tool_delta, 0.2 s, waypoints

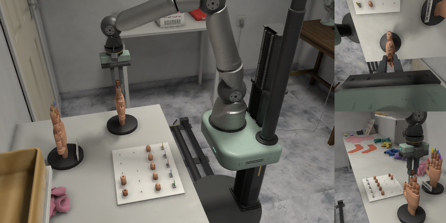R -200 609 1077, 0 100 0, -97 0 -25, 17. Camera 841, 0 58 82, 100 0 0

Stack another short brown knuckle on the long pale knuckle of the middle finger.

R500500514500500501494
